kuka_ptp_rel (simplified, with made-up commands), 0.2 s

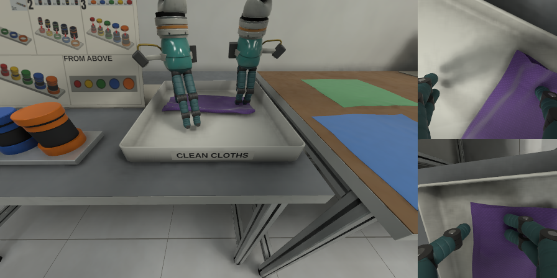R joints 89 37 -69 73 70 -80 -123, 605 -95 27, 19 -1 -98, -98 2 -19, 45, tips 0 -32 146, 12 30 147, -12 31 147. L joints 86 36 -66 80 -100 88 82, 519 64 25, -6 -3 -100, 93 36 -7, 126, tips 0 75 145, 12 -74 147, -12 -74 147. Torso joints 447. Base. Head 0 40. Camera 189 0 197, 77 0 -64, 0 -100 0

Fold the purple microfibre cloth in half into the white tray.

R: PTP_REL {A1 0.15, A2 -0.10, A3 0.08, A4 -0.62, A5 0.43, A6 0.03, A7 -1.47}
R: GRIP(46.8)
R: SET_index({index_x 0.0, index_y 1.4, index_z -1.1})
L: PTP_REL {A1 -0.06, A2 0.07, A3 -0.01, A4 0.24, A5 -0.01, A6 0.00, A7 0.16}
